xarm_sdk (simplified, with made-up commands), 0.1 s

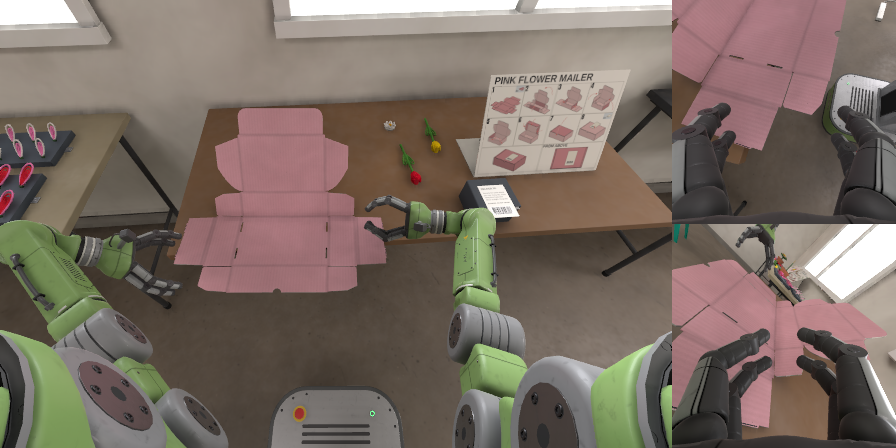R 558 -91 852, 20 97 -13, 66 -3 75, 30, tips 18 -23 147, 18 23 147, -18 23 147, -18 -23 147. L 438 402 824, 22 -64 -74, -96 -28 -5, 120, tips 18 68 147, 18 -68 146, -18 -68 147, -18 68 147. Base. Head 0 55. Camera 107 2 1468, 57 0 -82, 0 -100 0
right.set_servo_cartesian([557.9, -91.2, 851.8, 100.2, -40.4, 161.7])
right.set_gripper_position(200)
right.move_thumb(18.5, -22.8, 146.6)
right.move_index(18.4, 22.9, 146.9)
right.move_middle(-18.4, 22.6, 146.6)
right.move_ring(-18.4, -22.9, 146.6)
left.set_servo_cartesian([437.8, 401.5, 823.7, -176.4, -42.5, -76.3])
left.set_gripper_position(808)
left.move_thumb(18.4, 68.0, 146.5)
left.move_index(18.4, -67.9, 146.4)
left.move_middle(-18.4, -67.7, 146.9)
left.move_ring(-18.4, 67.6, 146.9)
base.move(0.0, 0.0, 0.0)
head.move(-0.1, 55.0)

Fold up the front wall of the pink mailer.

right.set_servo_cartesian([530.4, -92.9, 845.4, 97.4, -25.4, 164.8])
right.set_gripper_position(198)
right.move_thumb(18.5, -22.6, 146.2)
right.move_index(18.4, 23.0, 146.8)
right.move_middle(-18.4, 22.7, 146.5)
right.move_ring(-18.4, -23.4, 146.6)
left.set_servo_cartesian([448.5, 374.4, 825.5, -168.9, -35.6, -92.1])
left.set_gripper_position(809)
left.move_thumb(18.4, 68.1, 146.5)
left.move_index(18.4, -68.5, 146.5)
left.move_middle(-18.4, -67.6, 146.9)
left.move_ring(-18.4, 67.1, 146.3)
base.move(0.1, 0.0, 0.0)
